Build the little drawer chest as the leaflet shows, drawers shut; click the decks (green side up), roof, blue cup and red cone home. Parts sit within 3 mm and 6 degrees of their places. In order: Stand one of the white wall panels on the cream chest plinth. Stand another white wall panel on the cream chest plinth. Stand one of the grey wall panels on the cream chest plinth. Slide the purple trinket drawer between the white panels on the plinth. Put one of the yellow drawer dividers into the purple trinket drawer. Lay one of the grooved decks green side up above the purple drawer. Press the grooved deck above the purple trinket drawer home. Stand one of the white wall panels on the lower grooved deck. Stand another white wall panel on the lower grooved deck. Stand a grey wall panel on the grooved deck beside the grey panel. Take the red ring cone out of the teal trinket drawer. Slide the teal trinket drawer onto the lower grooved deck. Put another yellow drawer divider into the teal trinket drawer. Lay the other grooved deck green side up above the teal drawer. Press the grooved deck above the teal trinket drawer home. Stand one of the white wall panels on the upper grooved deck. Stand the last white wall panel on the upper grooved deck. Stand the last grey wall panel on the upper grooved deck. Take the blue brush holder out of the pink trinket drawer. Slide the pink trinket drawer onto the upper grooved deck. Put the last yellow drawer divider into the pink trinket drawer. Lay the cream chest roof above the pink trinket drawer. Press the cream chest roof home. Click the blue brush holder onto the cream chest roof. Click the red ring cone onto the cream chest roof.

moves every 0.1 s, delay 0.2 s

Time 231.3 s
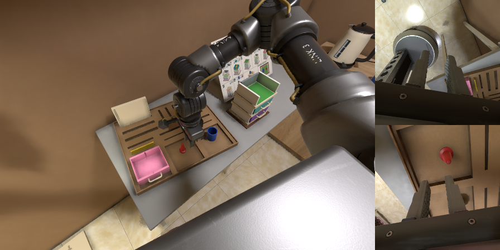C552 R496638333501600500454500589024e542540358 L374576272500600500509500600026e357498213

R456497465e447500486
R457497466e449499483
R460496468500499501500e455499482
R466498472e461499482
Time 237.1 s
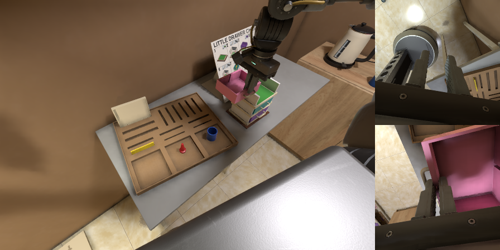C552 R557600370499600499443500582007e607518337 L374576272500600500509500600026e357498213

R546492532501498499500e507502495
R542493529e503501498
R532502522501499499500e501503501
R521511515
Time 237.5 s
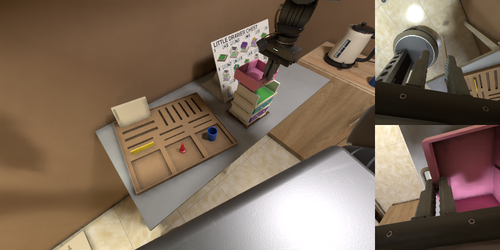C552 R573597382499600499441500581007e610519335 L374576272500600500509500600026e357498213

R511516508
R503515503
R500509501
hold
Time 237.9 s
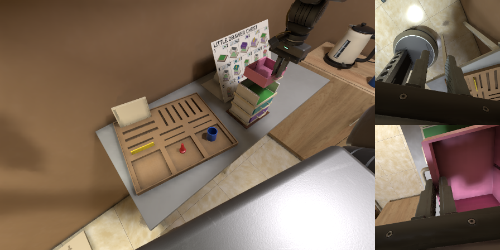C552 R583601388500600500440500580007e611522335 L374576272500600500509500600026e357498213

hold
hold
R499500497501500501500
R499501493
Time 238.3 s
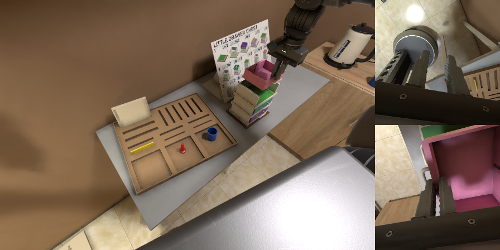C552 R583603388500600500440500580007e611523336 L374576272500600500509500600026e357498213

R498503488502500502500
R498504485502500502500
R498505488
R499505493
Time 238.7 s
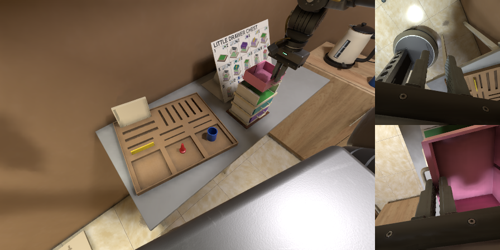C552 R583604384498600502440497580007e616525332 L374576272500600500509500600026e357498213

R499504498500500501500
hold
hold
R500499499
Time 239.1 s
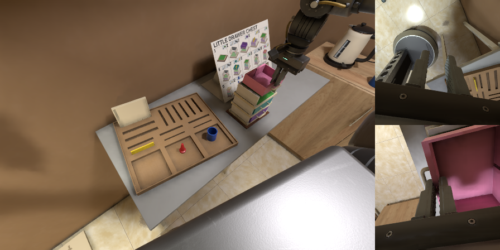C552 R582606383497600502440496580007e618527331 L374576272500600500509500600026e357498213

hold
R500500499
R501502499
R501504499
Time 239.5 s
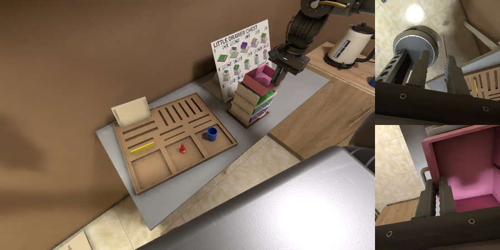C552 R582606383497600503440496580007e618527332 L374576272500600500509500600026e357498213

R500505499
R500505500500499499500
R500505500
R500505500
